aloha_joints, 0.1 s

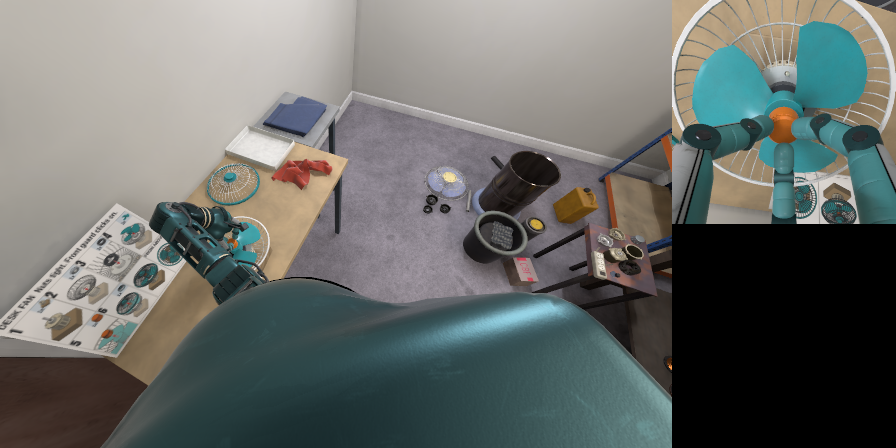R joints -24 35 65 -40 -97 -96, 553 140 199, 0 1 -100, -41 91 1, 18, tips 0 -19 152, 14 8 150, -14 8 151. Torso joints 842. Base. Camera 86 -30 920, 44 -21 -87, -44 -90 0
[-0.426, 0.612, 1.136, -0.694, -1.702, -1.680, 0.12, 0.000, -0.019, 0.152, 0.014, 0.008, 0.150, -0.014, 0.008, 0.151, 0.842, 0.000, 0.000, 0.000]

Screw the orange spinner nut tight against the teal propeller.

[-0.415, 0.769, 0.812, -0.646, -1.882, -1.203, 0.20, 0.000, -0.020, 0.152, 0.021, 0.012, 0.154, -0.022, 0.012, 0.155, 0.841, 0.000, 0.000, 0.000]
